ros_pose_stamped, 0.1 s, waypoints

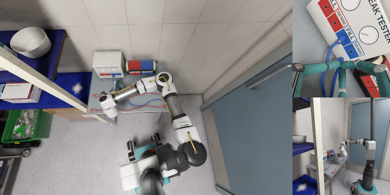R 655 69 68, 86 -22 -46, 1 -90 45, 2, tips 0 -9 199, 4 2 198, -7 6 200. Base. Camera 149 -18 944, 34 -10 -93, -28 -96 0
pose: {position: {x: 0.6548, y: 0.0687, z: 0.0676}, orientation: {x: 0.845, y: 0.119, z: 0.483, w: 0.195}}
gripper: {position: 0.0025}
thumb: {thumb_x: 0.0000, thumb_y: -0.0087, thumb_z: 0.1988}
index: {index_x: 0.0043, index_y: 0.0023, index_z: 0.1976}
middle: {middle_x: -0.0068, middle_y: 0.0064, middle_z: 0.1995}
base: {forward: 0.0000, left: 0.0000, turn_left: 0.000}

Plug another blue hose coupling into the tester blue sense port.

pose: {position: {x: 0.6591, y: 0.0652, z: 0.0665}, orientation: {x: 0.848, y: 0.097, z: 0.478, w: 0.208}}
gripper: {position: 0.0015}
thumb: {thumb_x: 0.0000, thumb_y: 0.0028, thumb_z: 0.1946}
index: {index_x: -0.0070, index_y: -0.0037, index_z: 0.1927}
middle: {middle_x: 0.0075, middle_y: -0.0049, middle_z: 0.1925}
base: {forward: 0.0001, left: -0.0005, turn_left: 0.000}
